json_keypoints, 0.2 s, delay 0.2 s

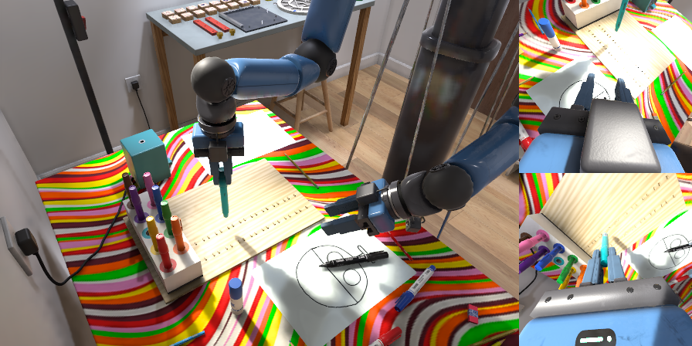R 512 -224 176, -1 0 -100, -68 73 0, 14. L 431 -3 135, 34 -72 -60, -90 -43 1, 40. Base. Camera 905 205 711, -57 -47 -67, -64 77 0
{"right": {"points": [512.3, -224.0, 296.2, 523.3, -236.7, 176.2, 500.0, -211.5, 176.3]}, "left": {"points": [390.5, 83.7, 207.6, 403.8, -15.7, 135.3, 457.9, 9.8, 134.9]}, "base": [0.0, 0.0, 0.000]}

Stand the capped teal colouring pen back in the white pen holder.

{"right": {"points": [568.3, -274.8, 322.7, 576.2, -284.3, 202.7, 559.7, -266.4, 202.7]}, "left": {"points": [387.2, 175.2, 247.7, 403.5, 77.5, 173.7, 456.7, 104.8, 173.5]}, "base": [0.0, -0.1, 0.000]}
